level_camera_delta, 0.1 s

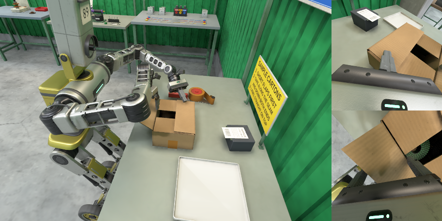R -80 615 809, 6 99 9, 86 0 -51, 108. L 122 621 860, 40 47 -78, -89 0 -46, 0. Base. Camera 753, 2 63 77, 100 -2 0

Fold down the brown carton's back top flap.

R507496499500500500500 L501504501501500501500 B500500500
